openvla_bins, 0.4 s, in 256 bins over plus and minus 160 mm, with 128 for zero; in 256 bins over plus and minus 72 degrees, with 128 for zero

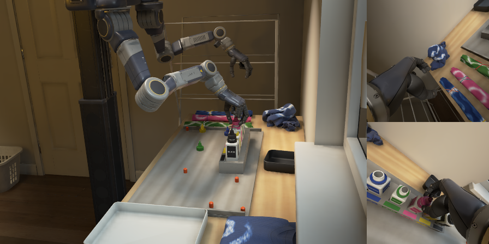R 210 -3 1623, 5 94 33, 97 3 -24, 22, tips 15 29 124, 25 65 125, 7 65 125, -10 43 56, -22 42 51. L 291 -240 2083, 5 95 31, -88 -10 46, 60, tips 15 -9 124, 24 -84 125, 7 -84 125, -10 -40 66, -22 -39 60. Base. Camera 674, -5 -95 -32

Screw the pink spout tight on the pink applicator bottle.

127 128 128 132 202 152 18 129 129 127 128 128 128 128 128 128 128 128 128 128 128 128 128 128 128 128 128 128 159 128 128 128 128 128 128 128 128 128 128 128 128 128 128 128 128 128 128
